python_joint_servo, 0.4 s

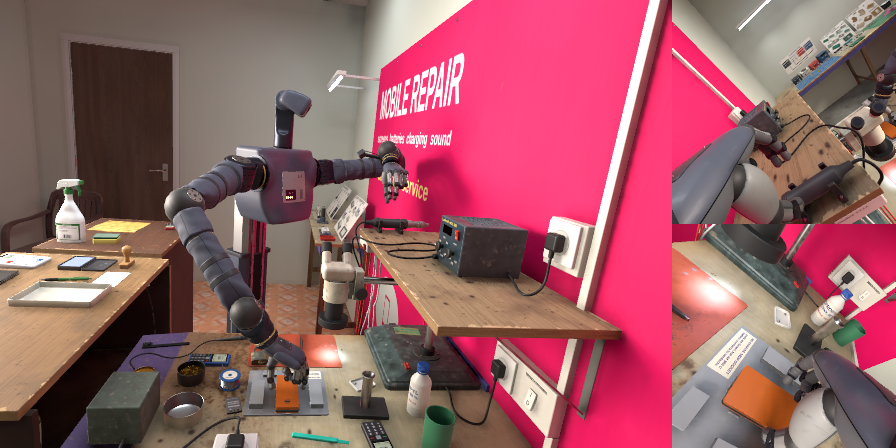R joints 72 64 -116 71 -29 25 98, 521 -422 39, 1 0 -100, 74 68 1, 38, tips 15 10 124, 15 84 126, 6 43 74, -10 40 65, -22 39 59. L joints 103 52 -82 122 81 -50 31, 489 60 470, 23 -25 -94, -63 70 -34, 46, tips 15 -16 124, 24 -77 126, 6 -77 125, -10 -40 66, -21 -39 59. Torso joints 761. Base. Camera 1062 -1046 630, -56 80 -21, 80 59 9
right.servo_j([1.248, 1.109, -2.022, 1.245, -0.502, 0.436, 1.712])
right.gripper.move(0.038)
right.move_thumb(0.015, 0.010, 0.124)
right.move_index(0.015, 0.084, 0.126)
right.move_middle(0.006, 0.043, 0.074)
right.move_ring(-0.010, 0.040, 0.065)
right.move_little(-0.022, 0.039, 0.059)
left.servo_j([1.803, 0.915, -1.437, 2.136, 1.405, -0.868, 0.547])
left.gripper.move(0.046)
left.move_thumb(0.015, -0.016, 0.124)
left.move_index(0.024, -0.077, 0.126)
left.move_middle(0.006, -0.077, 0.125)
left.move_ring(-0.010, -0.040, 0.066)
left.move_little(-0.021, -0.039, 0.059)
torso.move(0.761)
base.move(0.000, 0.000, 0.000)

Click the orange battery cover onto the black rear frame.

right.servo_j([1.249, 1.109, -2.023, 1.246, -0.502, 0.435, 1.714])
right.gripper.move(0.021)
right.move_thumb(0.015, 0.022, 0.124)
right.move_index(0.015, 0.072, 0.126)
right.move_little(-0.022, 0.040, 0.059)
left.move_little(-0.022, -0.039, 0.059)
